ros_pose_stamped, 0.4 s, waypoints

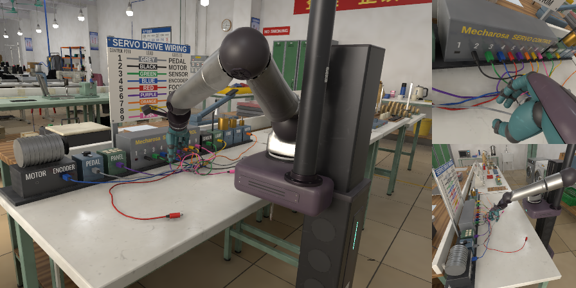R 435 141 91, 5 7 -100, 70 -72 -1, 25, tips 15 26 124, 24 66 126, 6 67 125, -10 40 66, -21 39 59. Base. Camera -340 811 403, 63 -74 -25, -75 -66 4
pose: {position: {x: 0.4348, y: 0.1406, z: 0.0911}, orientation: {x: -0.925, y: -0.377, z: -0.038, w: 0.022}}
gripper: {position: 0.0254}
thumb: {thumb_x: 0.0146, thumb_y: 0.0264, thumb_z: 0.1242}
index: {index_x: 0.0241, index_y: 0.0665, index_z: 0.1257}
middle: {middle_x: 0.0064, middle_y: 0.0672, middle_z: 0.1249}
ring: {ring_x: -0.0098, ring_y: 0.0401, ring_z: 0.0659}
little: {little_x: -0.0215, little_y: 0.0391, little_z: 0.0592}
base: {forward: 0.0000, left: 0.0000, turn_left: 0.000}

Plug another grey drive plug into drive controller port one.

pose: {position: {x: 0.4164, y: 0.0793, z: 0.0855}, orientation: {x: -0.876, y: -0.481, z: -0.024, w: 0.013}}
gripper: {position: 0.0249}
thumb: {thumb_x: 0.0148, thumb_y: 0.0263, thumb_z: 0.1242}
index: {index_x: 0.0241, index_y: 0.0670, index_z: 0.1257}
middle: {middle_x: 0.0064, middle_y: 0.0669, middle_z: 0.1250}
ring: {ring_x: -0.0098, ring_y: 0.0401, ring_z: 0.0658}
little: {little_x: -0.0213, little_y: 0.0391, little_z: 0.0592}
